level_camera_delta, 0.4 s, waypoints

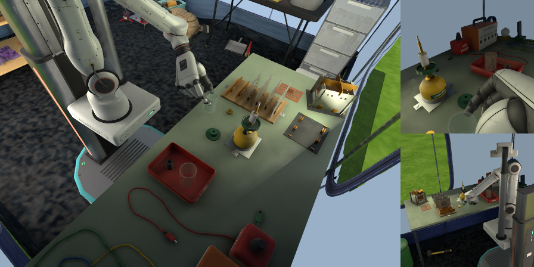R 83 597 646, 62 78 -12, -19 -1 -98, 30, tips 21 30 176, 22 101 178, 9 62 96, -14 57 86, -30 57 77. Base. Camera 684, 6 80 60, 100 -7 0

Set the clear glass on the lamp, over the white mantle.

R515417482500500500485t500512498i501490498m500500495r499501495l500502496 B500500500
